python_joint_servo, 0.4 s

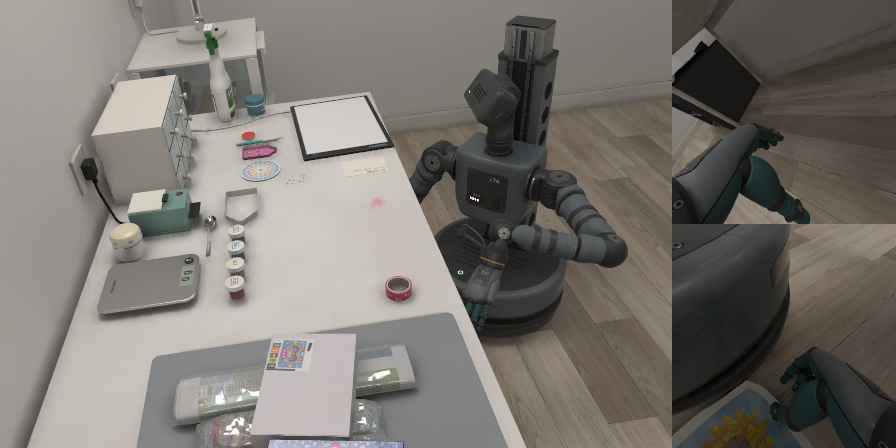R joints 6 31 -31 88 58 -89 -41, 229 -162 61, -56 -23 -80, 18 90 -39, 17, tips 15 25 124, 16 70 126, 6 43 74, -10 40 66, -22 40 59. L joints 87 51 -76 115 60 -84 63, 478 150 400, 0 0 -100, -100 0 0, 96, tips 15 12 123, 21 -106 124, 4 -106 125, -13 -107 122, -28 -104 102. Torso joints 111. Camera 1471 609 1459, -61 -54 -58, -61 78 -9
right.servo_j([0.107, 0.535, -0.534, 1.540, 1.009, -1.546, -0.713])
right.gripper.move(0.017)
right.move_thumb(0.015, 0.025, 0.124)
right.move_index(0.016, 0.070, 0.126)
right.move_middle(0.006, 0.043, 0.074)
right.move_ring(-0.010, 0.040, 0.066)
right.move_little(-0.022, 0.040, 0.059)
left.servo_j([1.511, 0.885, -1.325, 2.010, 1.043, -1.473, 1.097])
left.gripper.move(0.096)
left.move_thumb(0.015, 0.012, 0.123)
left.move_index(0.021, -0.106, 0.124)
left.move_middle(0.004, -0.106, 0.125)
left.move_ring(-0.013, -0.107, 0.122)
left.move_little(-0.028, -0.104, 0.102)
torso.move(0.111)

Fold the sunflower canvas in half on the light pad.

right.servo_j([0.034, 0.539, -0.541, 1.482, 0.996, -1.447, -0.777])
right.gripper.move(0.013)
right.move_thumb(0.016, 0.028, 0.124)
right.move_index(0.015, 0.066, 0.125)
right.move_ring(-0.010, 0.040, 0.065)
right.move_little(-0.021, 0.040, 0.059)
left.servo_j([1.510, 0.885, -1.325, 2.010, 1.042, -1.472, 1.097])
